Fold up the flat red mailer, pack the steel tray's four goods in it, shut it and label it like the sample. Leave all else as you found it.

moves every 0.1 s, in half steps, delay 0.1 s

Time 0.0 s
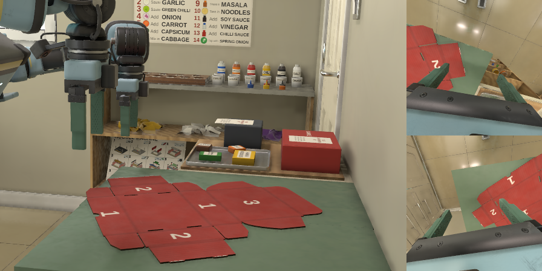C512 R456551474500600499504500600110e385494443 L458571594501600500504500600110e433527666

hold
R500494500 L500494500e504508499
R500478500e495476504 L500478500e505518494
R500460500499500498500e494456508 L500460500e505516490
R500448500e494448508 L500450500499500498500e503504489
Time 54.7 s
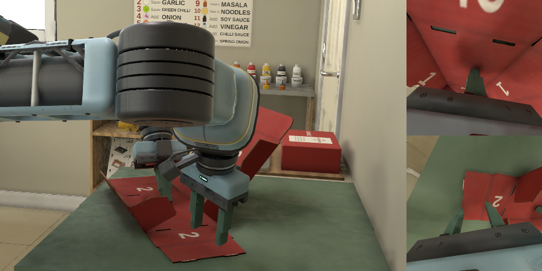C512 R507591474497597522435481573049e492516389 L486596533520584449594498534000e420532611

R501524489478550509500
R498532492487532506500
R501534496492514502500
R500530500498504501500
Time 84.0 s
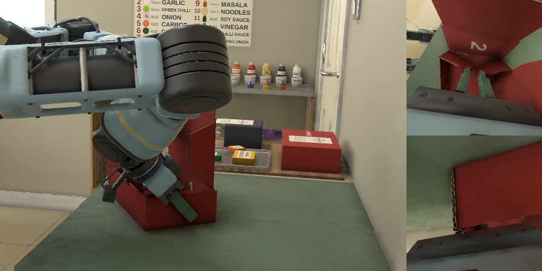C512 R499594507561575527461499592009e499518432 L474586549502600500592498538021e425518607

R510526497499502498497
R508516500
R507506502499502498497
R507502502499502498497
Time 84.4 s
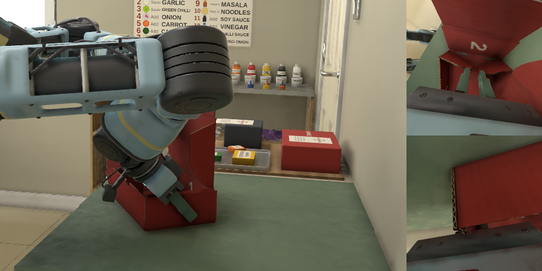C512 R499594507560575526461499592009e499518432 L474586549501600500592499538021e425518607

hold
R507506502501502496500
R508512500501502496497
R508520498501502496497
R509526495501502496497
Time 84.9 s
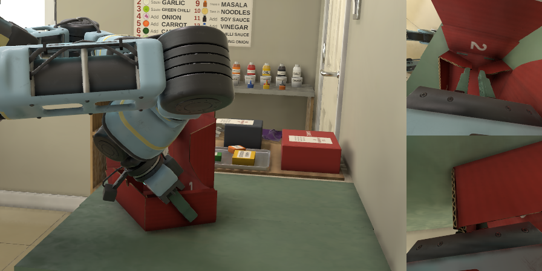C512 R499594507560576527460499592009e499518431 L474586549501600500592499538021e425518607

R509532495e500516508
R510540493
R510542493
hold
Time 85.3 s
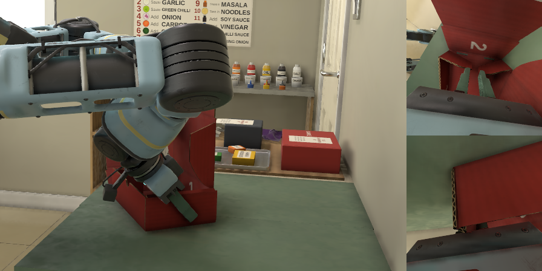C512 R499594507560576527460499592009e499518432 L474586549502600500592498538021e425518607

hold
R510544493501502496508
R510544493501502496510
R510544493501502496503
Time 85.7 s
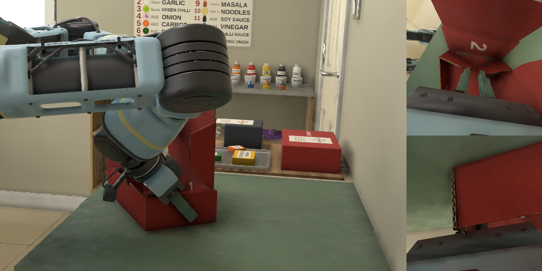C512 R499594507560576527460499592009e499518432 L474586549502600500592498538021e425518607

hold
R512540492
hold
hold
hold
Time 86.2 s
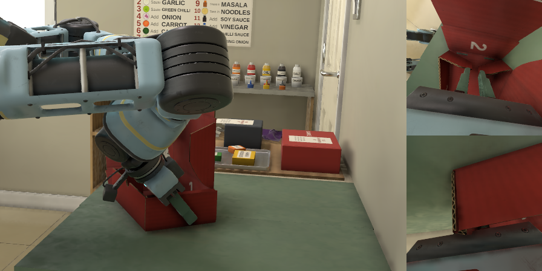C512 R499595507558577526461498592013e499519431 L474586549502600500592499538021e425518607

hold
R511528495501500489496
R510516497501500489493
R511506501
R509496501
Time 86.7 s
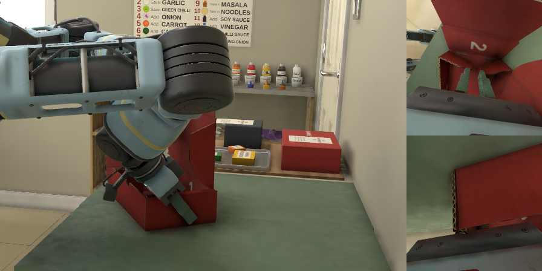C512 R499595506558578526460499592009e499518431 L474586549501600500592499538021e425518607

R509494503503502489500
R509496501503502489496
R508504500
R508512498
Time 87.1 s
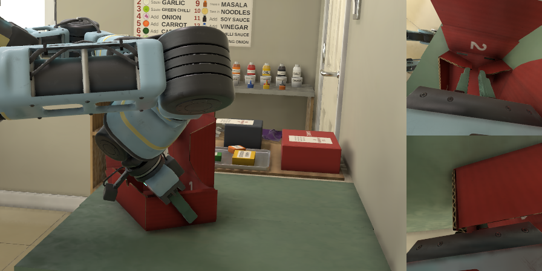C512 R499595507558577526460499592009e499518431 L474586549501600500593499538022e425518607

R509518495
R509524495e502514506
R510530493e500520508
R510536493e501522510
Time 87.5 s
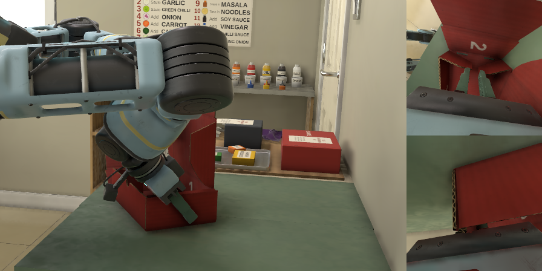C512 R499595507558577526460499592009e499519431 L474586549501600500593499538021e425518607

R510538491e501526510
Re501528510
hold
hold
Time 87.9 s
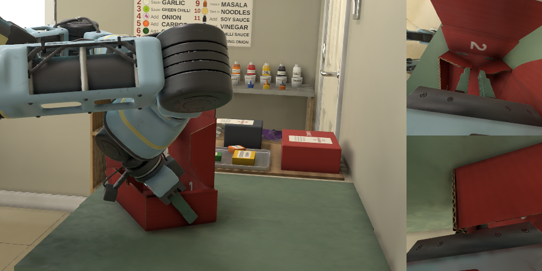C512 R499595507558577527460499592009e499518431 L474586549502600500593499538021e425518607

R510540491501504491508
R510542491501504491510
R510542491501504491504
R510544491
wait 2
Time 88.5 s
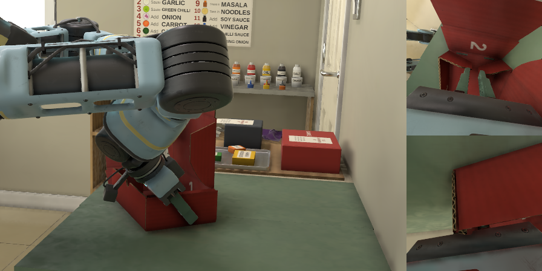C512 R499595507558577527460498592013e499518431 L474586549502600500593499538021e425518607

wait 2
R511530495501502489496
R510518497501502489493
R508508500
R509498501
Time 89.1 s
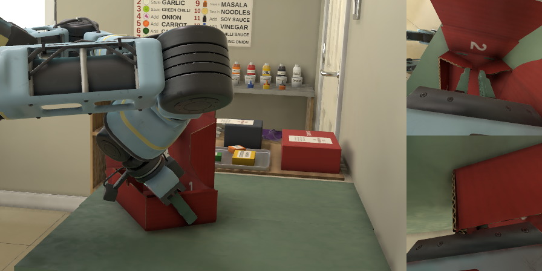C512 R499595507558577526460498592009e499518431 L474586549501600500593499538021e425518607

R507496502
R507498502503502489496
R508504500
R508512498
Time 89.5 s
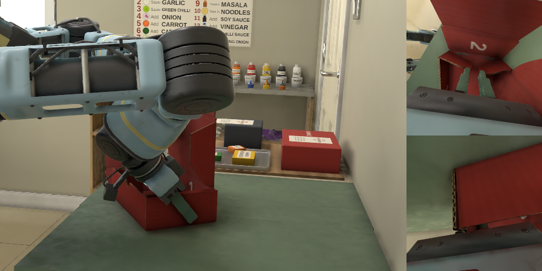C512 R499595507558577527460499591009e499518431 L474586549501600500593499538021e425518607

R509518495
R509524495
R510532493501504491500e500518513
R510538491e501522510
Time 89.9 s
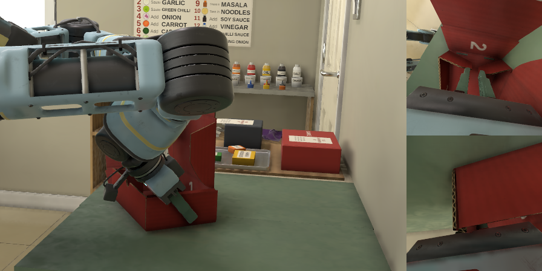C512 R499595507558577527460499591009e499519431 L474586549501600500593499538021e425518607

hold
hold
hold
R510540491501504491508
R510542491501504491510
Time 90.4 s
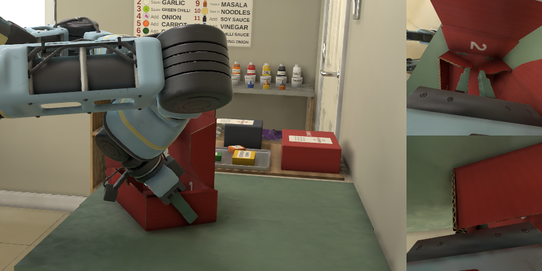C512 R499595507559577527460499592009e499518431 L474586549502600500593499538021e425518607

R510544491500504492504
R510544491
R510544493501502491500
hold
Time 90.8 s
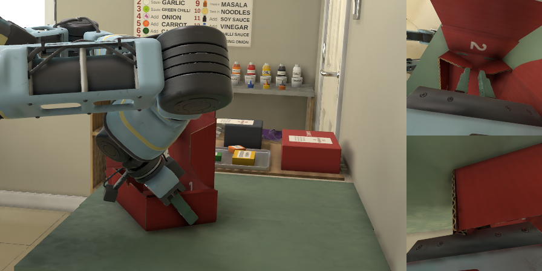C512 R499595507558577527460498592015e499519431 L474586549502600500593499538021e425518607

hold
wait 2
R510534493
R509524495
R510512497
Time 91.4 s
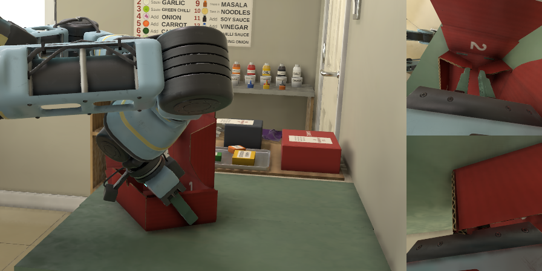C512 R499595507557577527460498592014e499519431 L474586549501600500593499538021e425518607

R508502500
R507494502
R505488503501502489495e498488513
Re499490509
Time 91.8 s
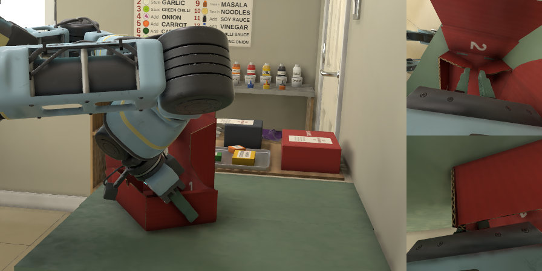C512 R499594507559576527460499592013e499518431 L474586549501600500593499538021e425518607

R502496501501502496497
hold
hold
hold
R502502501
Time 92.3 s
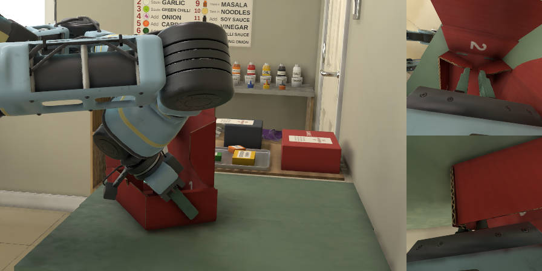C512 R500593507561575527460499592009e498517432 L474586549501600500593499538022e425517607

R502508499
R503516497
R503520497
R505528494
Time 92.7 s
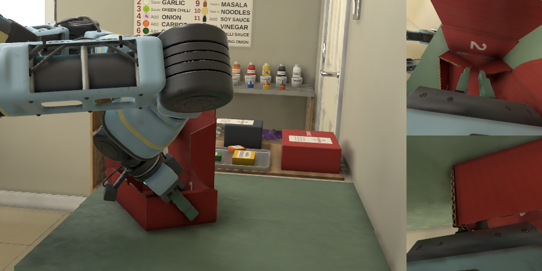C512 R500593507561574528460499592009e499518431 L474586549501600500593499538022e425517607

R506534492
R505542490
R507548489
R507552488
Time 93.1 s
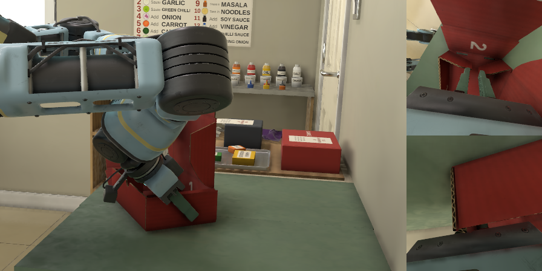C512 R500594507561574528460498592010e499519431 L474586549502600500592499538021e425517607

R509552487
hold
hold
hold
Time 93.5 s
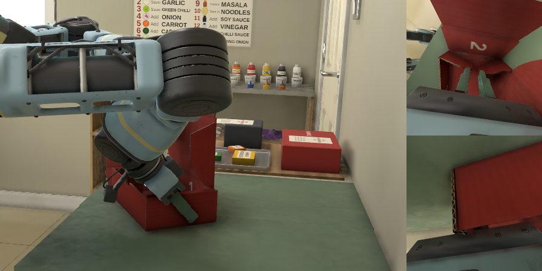C512 R499595507560575527460498592010e499519431 L474586549502600500592498538021e425517607

R507538489498502494500e501518510
R506526492498500494500e502510506
R505516494500498494500e500506506
R503504497
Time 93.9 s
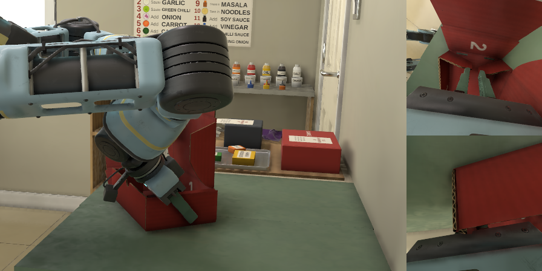C512 R499595507559576527459499591009e499518431 L474586549501600500592499538021e425518607

R504494499502496493500 L496518507
R502486499 L495516510
R502486499 L493514512
R502492499 L491514513
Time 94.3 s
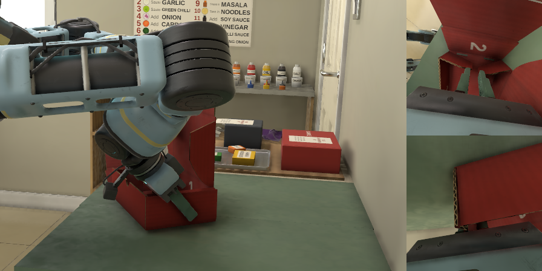C512 R499593507559576527458500591009e499517431 L474586549501600499593499538020e424518607

R504504499 L493514511
R505514496
R505518496
R505518496
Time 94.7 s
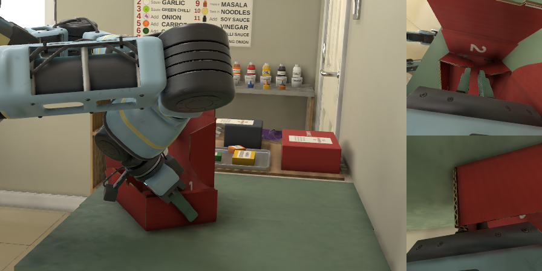C512 R499594507559576528458500591009e499518431 L473586550501600499593499537019e423518608

R505526494
R506534494
R508540493e502522501
R508546491e502524501
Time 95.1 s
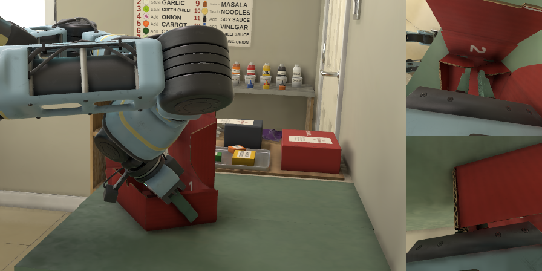C512 R499594507559575528458499591009e499518430 L473586550502600500593498537019e423518608

R508546491 L497514505
hold
hold
hold
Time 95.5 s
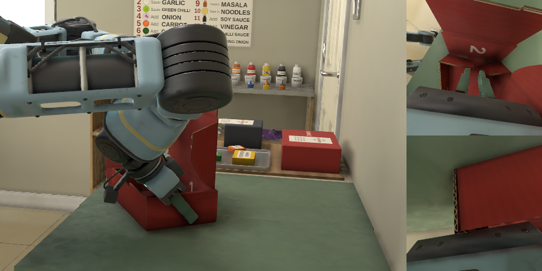C512 R499595507558576528458499591009e499518431 L473586550502600500593498537020e423518608

L497510505501498504508
R509534495 L495486510501496504500
R509528495 L493460517499492504510
R507526496 L496440522498486501500e474470512
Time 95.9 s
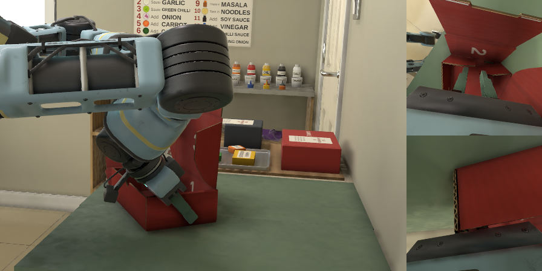C512 R499595507558577528458499591009e499518431 L472583552501600500592499539034e423517608

L494438521498480501504e472468513
L492452523492466500500e465478517
L491466526487452500504
L490474528484442501500
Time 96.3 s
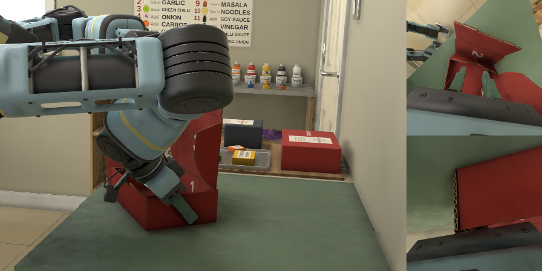C512 R499595507558577528458499591009e499518430 L470571556501600496582501557042e416511612

L490476530482436501503
L489480533483436499500
L487484533483436499500e435502526
L485494540482438495500
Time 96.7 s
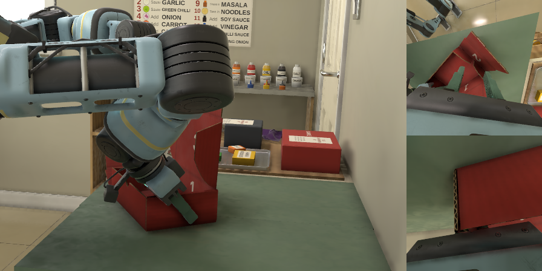C512 R499595507558577528458499591009e499518430 L466566564508598483543512590045e401512619

L483502547481438493500
L479510554481438491500
L478514559480436489500
L477516561479438487500
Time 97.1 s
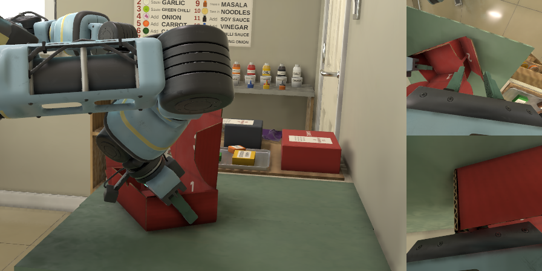C512 R499595507558577528458499591009e499518430 L462567573522595477505522597045e386516623

L477520561479442487509
L483544553482458489500
L489570539483476493508
L501578510484492495500
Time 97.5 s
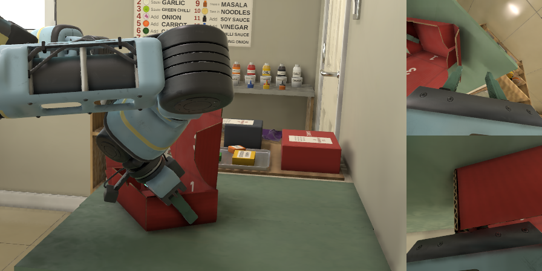C512 R499595507558577528458499591009e499518430 L457574585539588475473537589057e364524624

L510566486488500493500
L511538482493502496500
L506514492
hold
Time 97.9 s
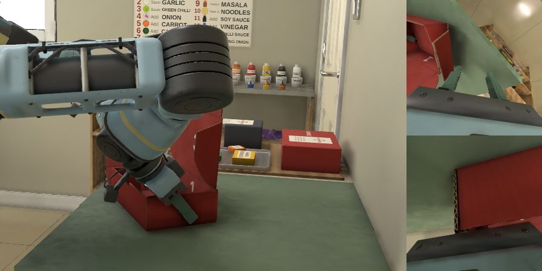C512 R499595507558577528458499591009e499518430 L458585584543585468473545585057e362527624

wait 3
L504500501
hold
L504502501
hold
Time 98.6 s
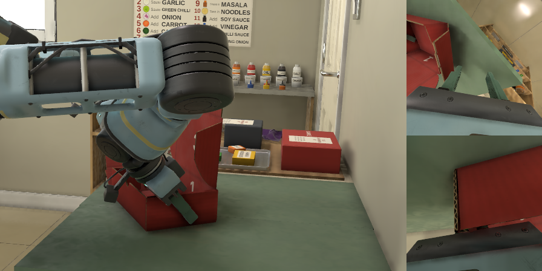C512 R499595507558577528458499591009e499518430 L458585584543585468473545585057e362527624

hold
hold
L510486486501502502500
L517474472
L521470464e528486504
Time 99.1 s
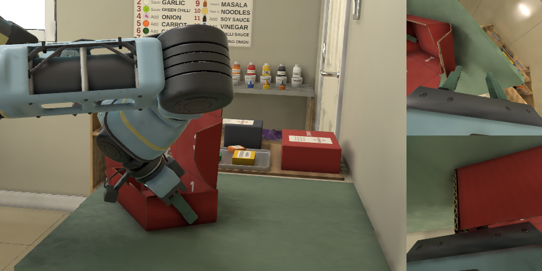C512 R499595507558577528458499591009e499518430 L459583582542585468474545585057e363527624

L519472465e530486503
L521478464e532486503
L520484463e534488502
L521486458498500499500
